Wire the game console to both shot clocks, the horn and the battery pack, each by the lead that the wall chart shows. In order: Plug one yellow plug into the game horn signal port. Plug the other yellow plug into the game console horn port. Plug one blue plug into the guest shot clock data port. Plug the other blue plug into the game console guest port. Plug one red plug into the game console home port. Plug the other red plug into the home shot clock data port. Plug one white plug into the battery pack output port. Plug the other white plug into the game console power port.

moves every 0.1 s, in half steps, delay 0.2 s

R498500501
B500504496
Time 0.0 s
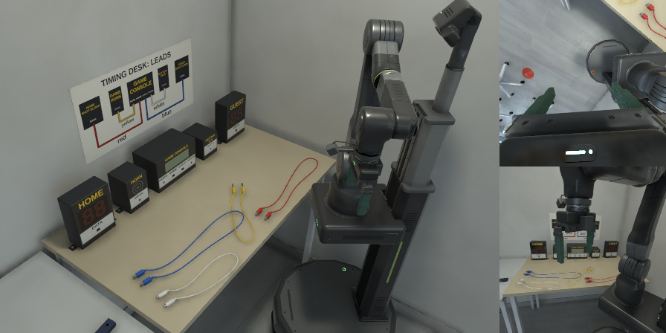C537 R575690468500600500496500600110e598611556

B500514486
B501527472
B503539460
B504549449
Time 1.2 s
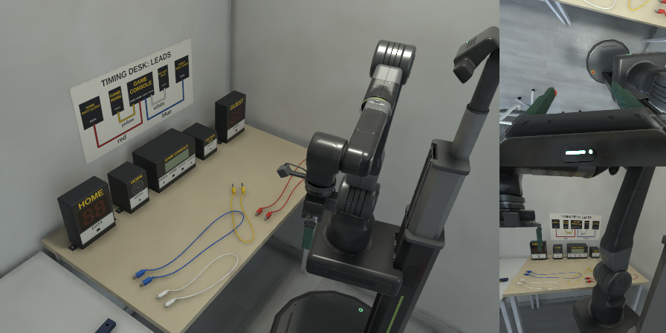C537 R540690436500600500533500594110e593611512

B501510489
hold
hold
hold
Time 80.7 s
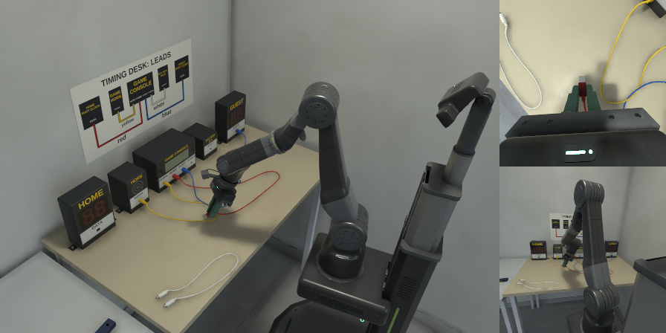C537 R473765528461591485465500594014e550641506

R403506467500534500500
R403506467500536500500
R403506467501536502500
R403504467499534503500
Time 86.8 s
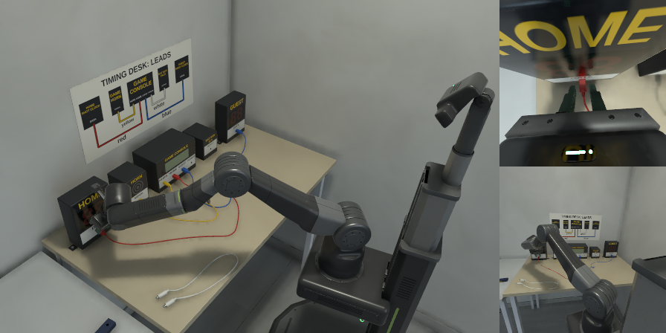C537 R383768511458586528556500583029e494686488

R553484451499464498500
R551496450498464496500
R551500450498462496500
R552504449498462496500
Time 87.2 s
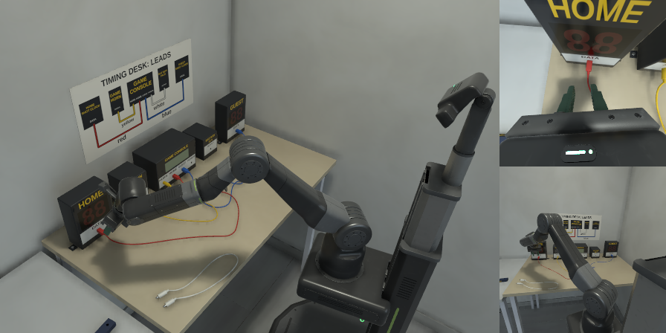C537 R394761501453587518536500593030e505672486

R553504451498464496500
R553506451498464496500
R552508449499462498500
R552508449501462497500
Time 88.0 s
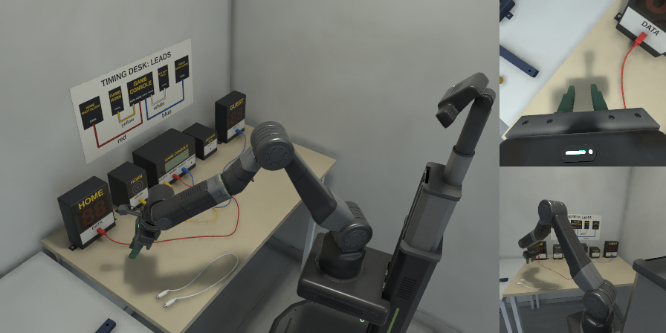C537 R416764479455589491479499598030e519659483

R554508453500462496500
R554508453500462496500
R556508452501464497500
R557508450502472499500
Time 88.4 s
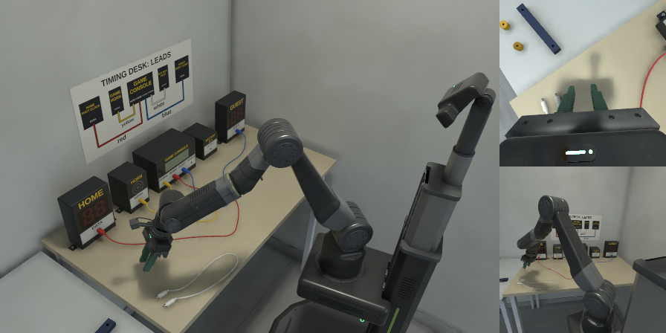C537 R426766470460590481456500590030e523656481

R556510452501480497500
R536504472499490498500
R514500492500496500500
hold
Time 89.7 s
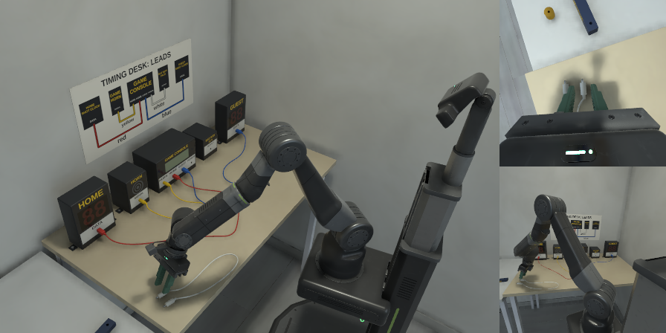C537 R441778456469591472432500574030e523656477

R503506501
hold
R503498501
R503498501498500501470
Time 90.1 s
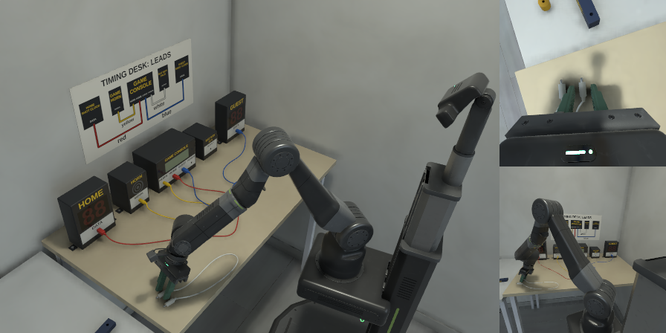C537 R441783456469591472432500574030e520659476

hold
hold
hold
hold
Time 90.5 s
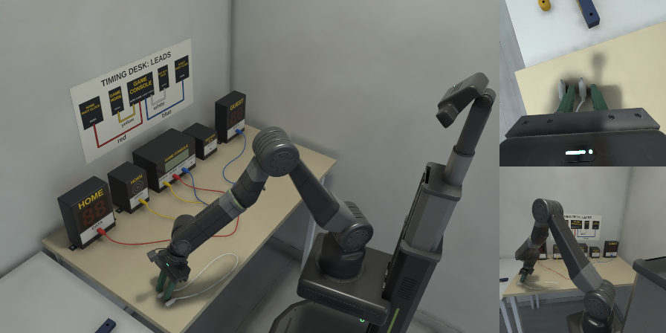C537 R441783457469591471432500574030e520659476

hold
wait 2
R505466511
R508436525
R515420546500506500500
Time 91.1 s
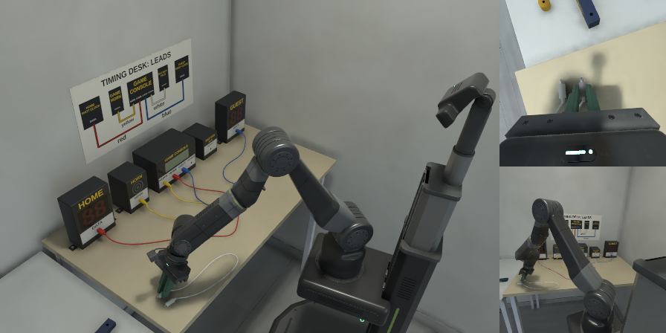C537 R441783457469591471432500574012e520659476

R517422566502514499500
R523440586500518500500
R527462599500522500500
R528482606500526500500
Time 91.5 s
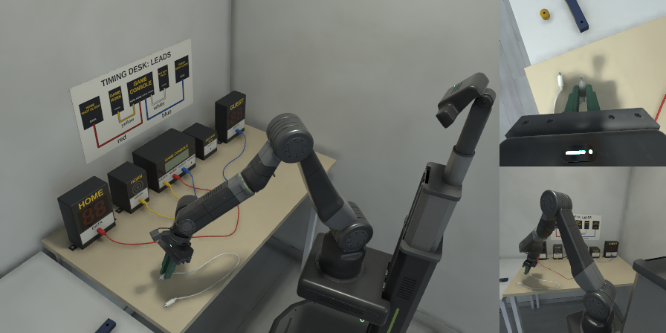C537 R443770464468590472435500576012e530651483

R527496608502526499500
R529504609502524499500
R529504609500524500500
R529504609500526500500
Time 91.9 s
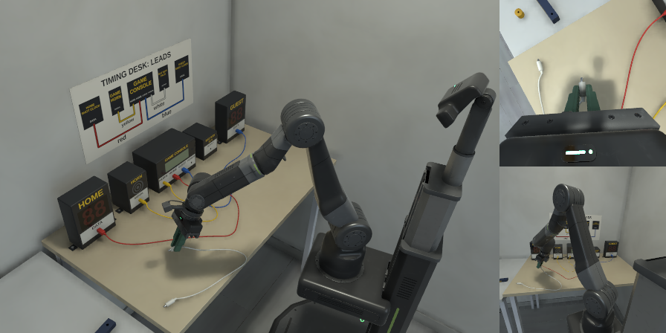C537 R448763486463590478449500586012e537646492

R529502609502526499500
R529502609502524499500
R529504609500524500500
R531506609500526500500
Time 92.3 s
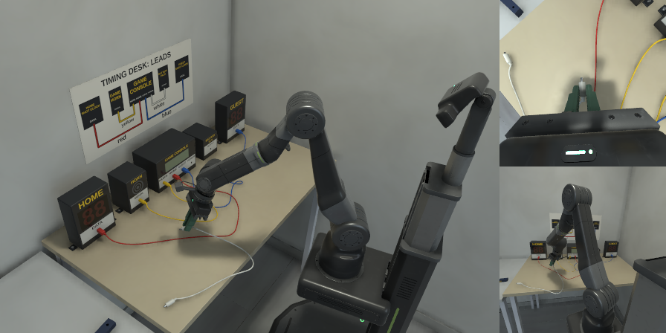C537 R454764510460591485466501594012e540644500

R531504609502526499500
R529504609502526499500
R529504609502524499500
R531504609502524499500
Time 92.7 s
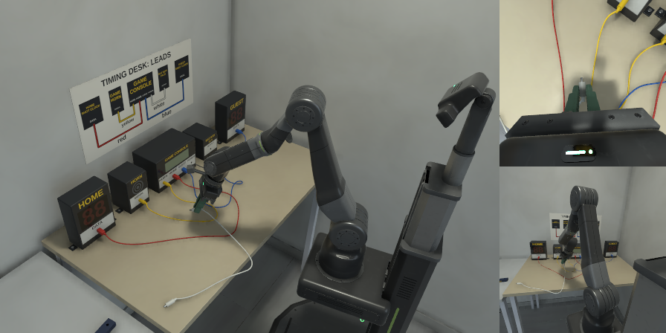C537 R461765537458591494487501599012e541645509

R530502607503526501500
R528504607501526502500
R531504609500526500500
R531504609502524499500
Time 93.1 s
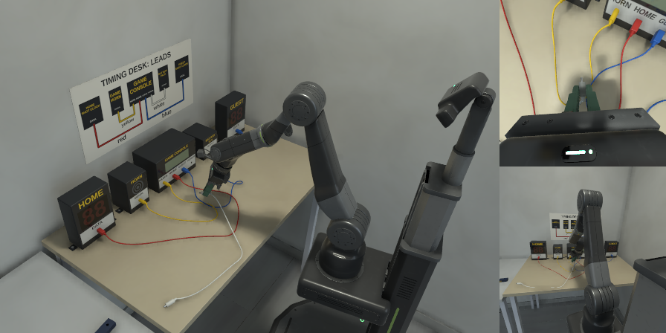C537 R467766561458591502506500600012e542646518

R530502607502524499500
R530502607502526499500
R530504607500526500500
R530504607500524500500
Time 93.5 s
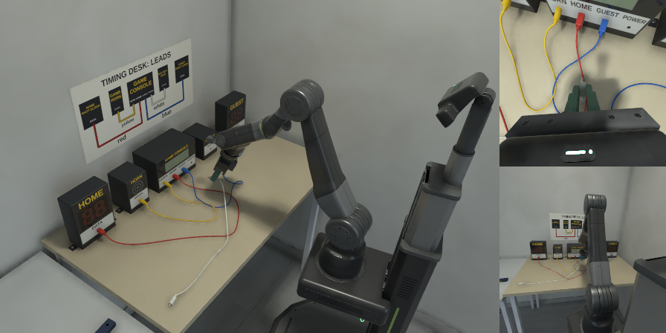C537 R473768585459591510524500597012e541649529

R531502609502524499500
R527504608502526499500
R518508608503524501500
R499514605503520501500
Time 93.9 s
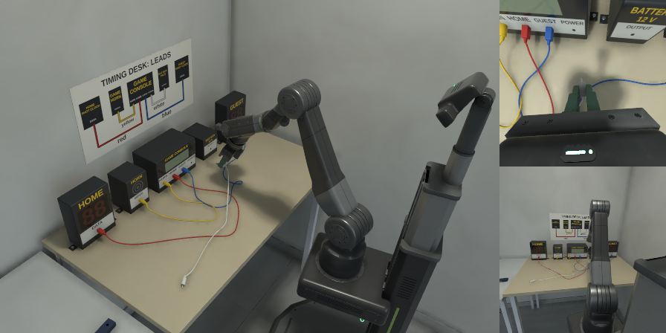C537 R479769609462591517542501591012e541655540

R482520595500514500500
R466522569500508500500
R462518542
R476510519
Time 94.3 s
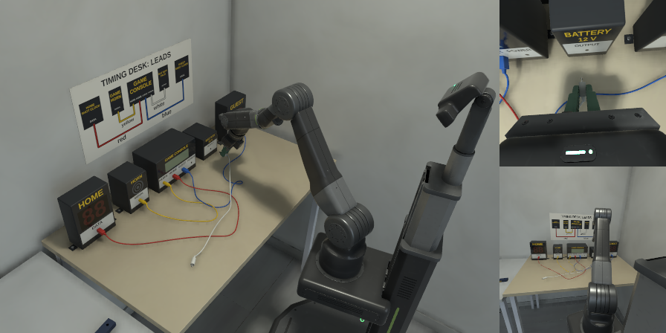C537 R480771630465591523555500584012e537665553

hold
hold
hold
hold
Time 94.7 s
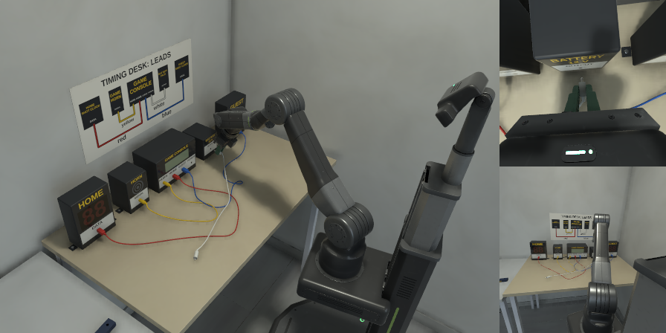C537 R474775639465591523557500582012e533671557

R499498498
R497498499
R494498502503500501500
R492496506503500503500
R492496506
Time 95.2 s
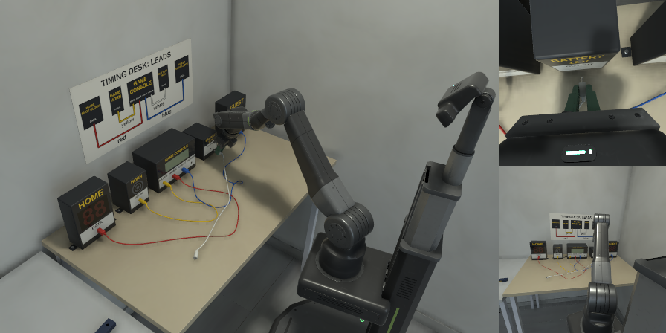C537 R474775639465591523557500582012e533671557

R492498506501500502500
R491498504
R491498504
R491496504
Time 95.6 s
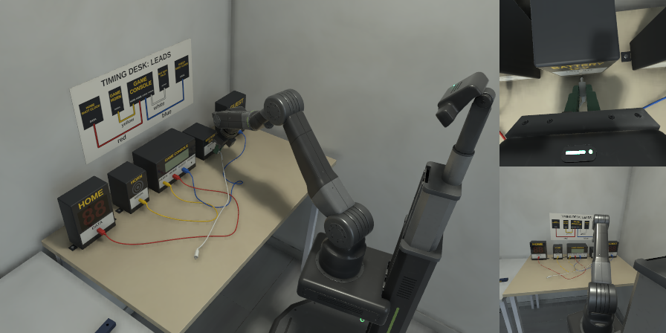C537 R472775640464590525557500582012e532672558

R493498503
R492498506
R490498507
R488498507503500501500
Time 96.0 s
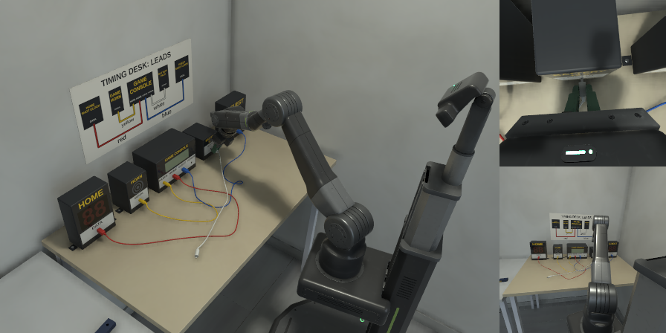C537 R470775641464590524556500583012e531673558

R487498510
R485498511
R485498511
hold
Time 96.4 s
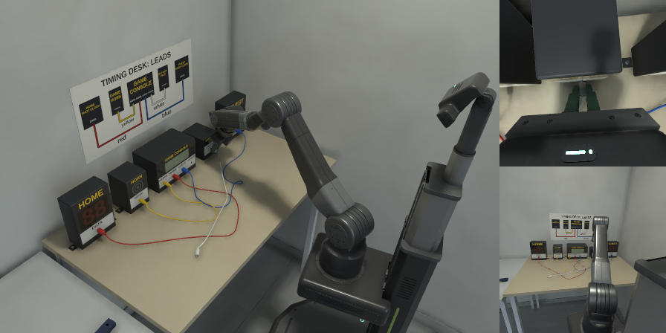C537 R468775642464590524556500583012e530675559

hold
R497498503
R504498498
R506498498
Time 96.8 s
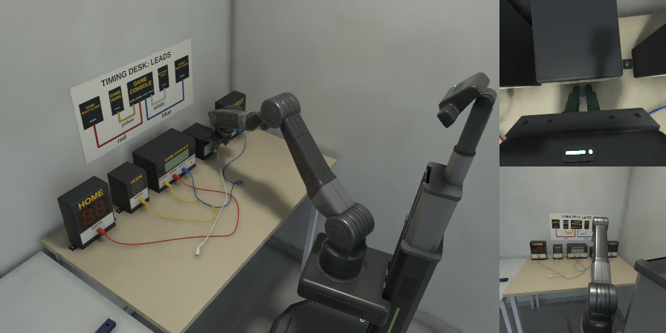C537 R468775643465591524556500583012e529676559

R506498498501500502500
hold
hold
R501496497
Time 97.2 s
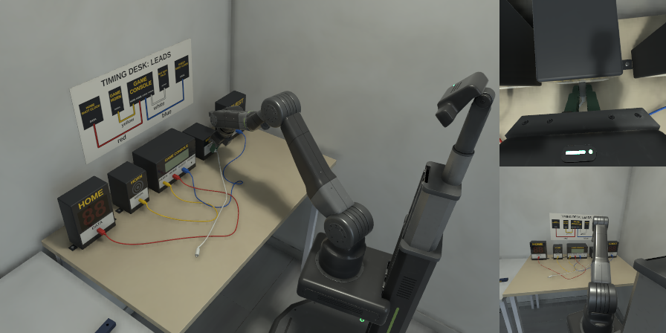C537 R468775643463590525556500583012e530674559

hold
hold
hold
R501498497
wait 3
R501498497500500500514
R504498498
hold
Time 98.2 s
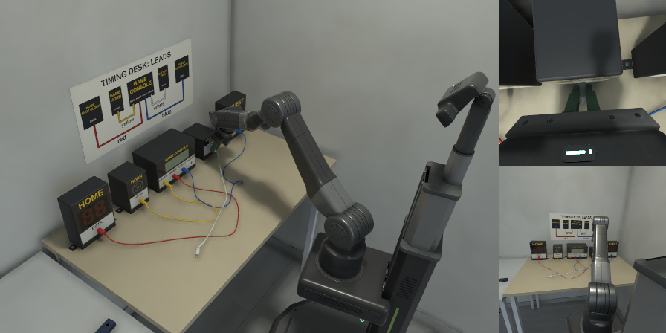C537 R468775643463590525556500583012e530674559

hold
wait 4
R500496496
hold
R498498496
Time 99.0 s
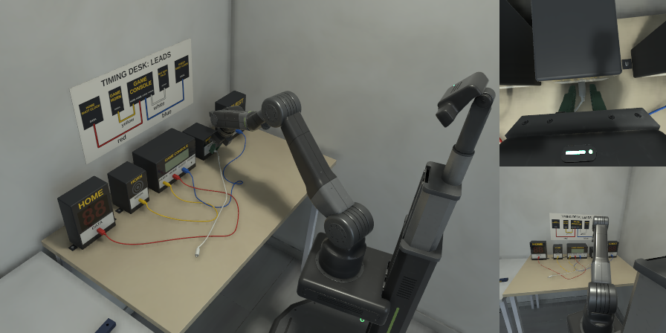C537 R468775643463590525556500583026e530674559

hold
R501498497
R501496497500500500504
R507480491
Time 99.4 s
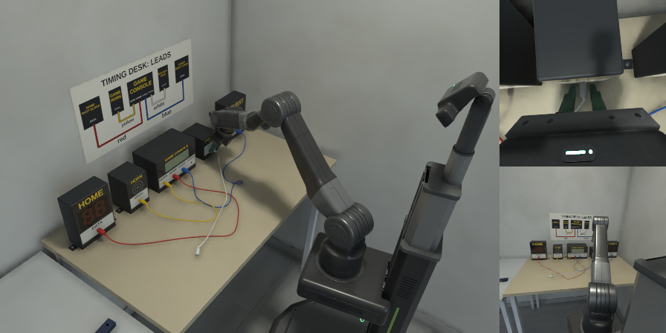C537 R468775642463590525556500583026e530674559

R516454480
R518438455500494500500
R512442425500486500500
R502460412500476500500
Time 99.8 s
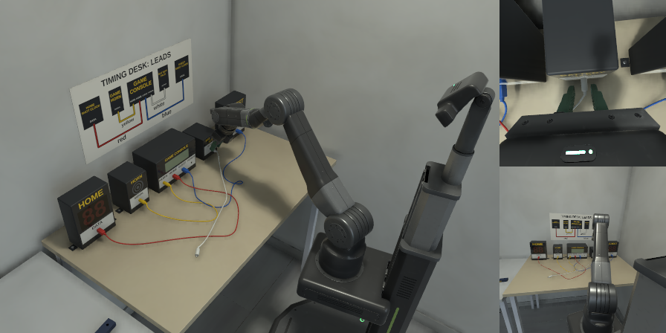C537 R470769639463590525556500583030e532671556

R496478415500466500500
R494490420499462498500
R494494420499462498500
R494496420500462500500
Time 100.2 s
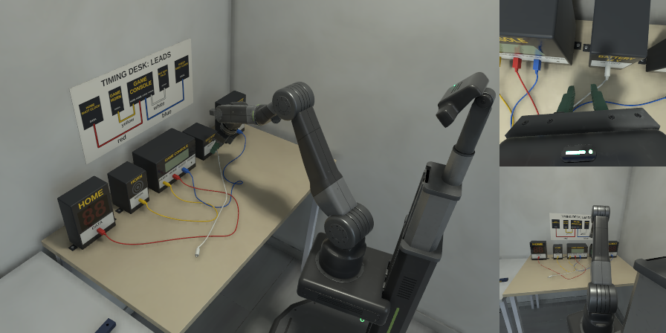C537 R470762621459590517538500593030e537660546

R494498420500462500500
R494500420499464498500
R494500420499464498500
R494502420498462501500
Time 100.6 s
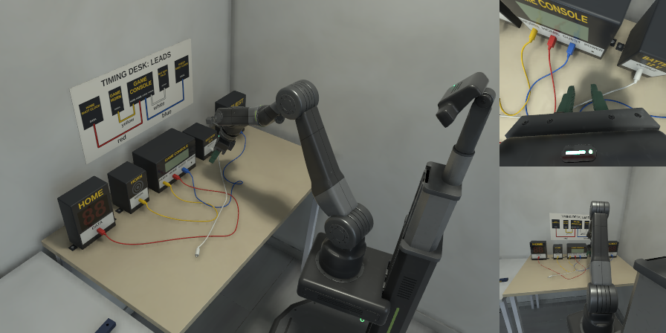C537 R469761604456590505510499599030e539655540

R494502420498462501500
R494504420500462500500
R495504422500462500500
R497504421499462498500
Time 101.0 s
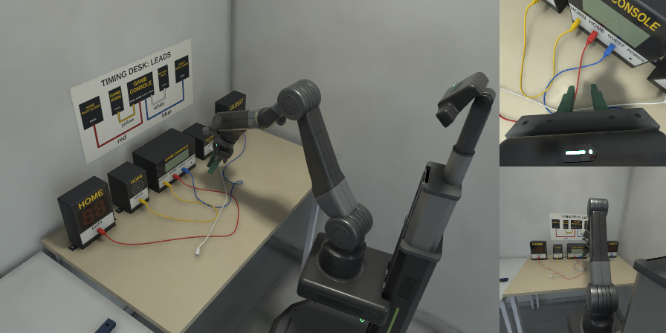C537 R468762589457590493485500599030e540652535

R497504421500462500500
R497504421500462500500
R497504421500464500500
R497506421499464498500
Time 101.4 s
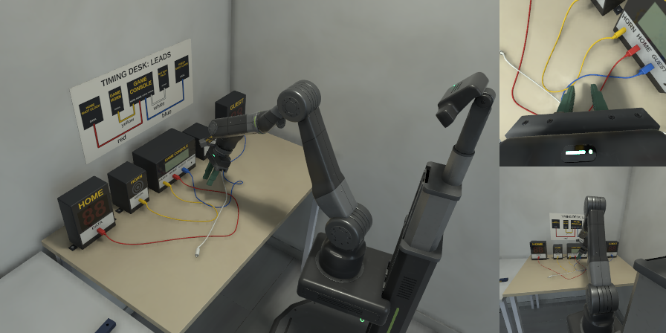C537 R467764570461590481454499589030e539651530

R498504423499462498500
R496504424500462500500
R498504423498462501500
R499504422498464501500
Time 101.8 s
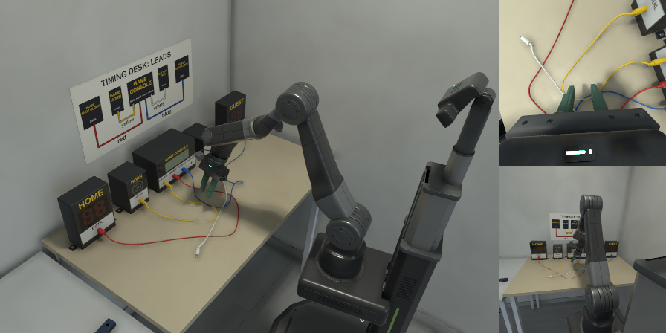C537 R466765553469591471431500572030e537650524

R498504423500464500500
R498504423500462500500
R498506425500462500500
R499506426500462500500
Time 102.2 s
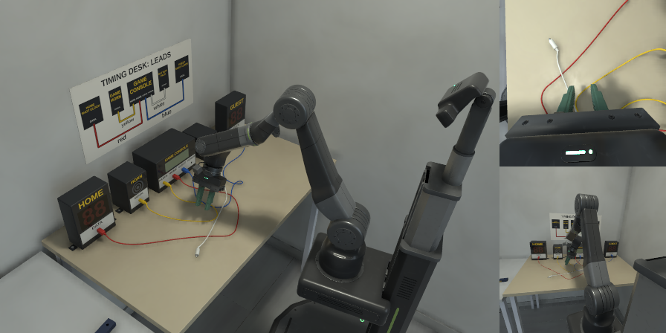C537 R465766535479590463413500550030e535650519

R500504424500462500500
R499504422500464500500
R498506418500464500500
R497506416500470500500
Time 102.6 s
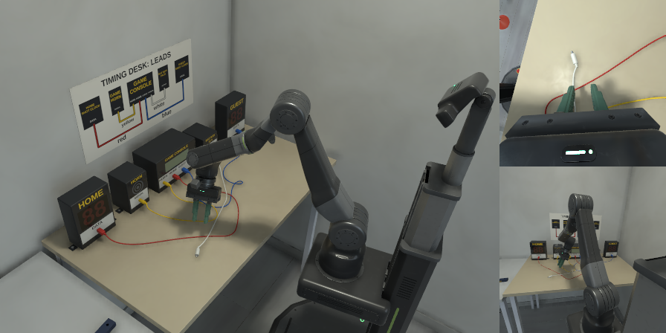C537 R465767519490591459403500523030e532650512

R495506417500482500500
R498504440500492500500
R500500474
hold
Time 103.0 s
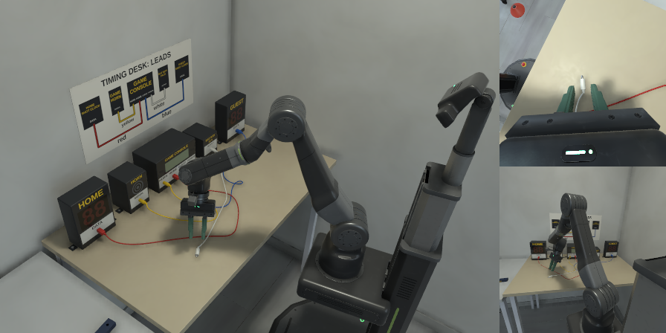C537 R464769501498591458400500504030e529651504

R503498501498500501500
hold
hold
R501514502
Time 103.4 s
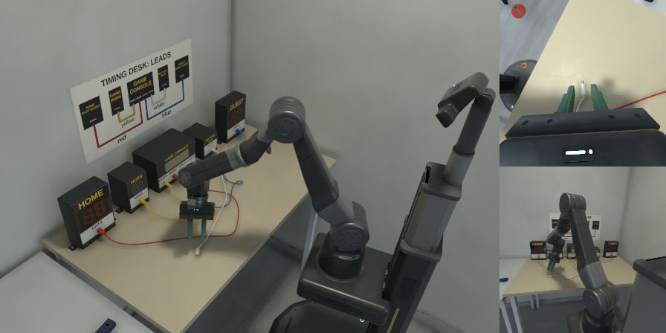C537 R464769499498591458400500504030e529651503

R502538504
R503554503
R503554501
R503542501
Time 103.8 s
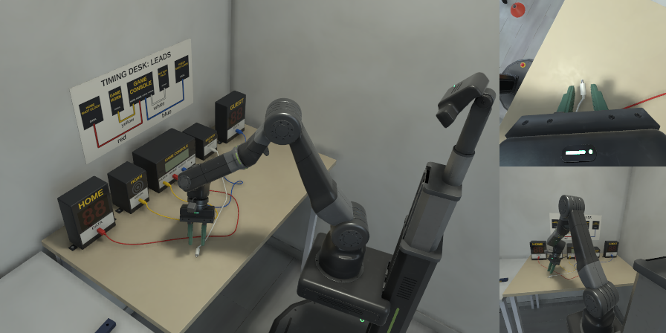C537 R464775500499591458400500504030e526653503

R503526501
R503512501
hold
hold
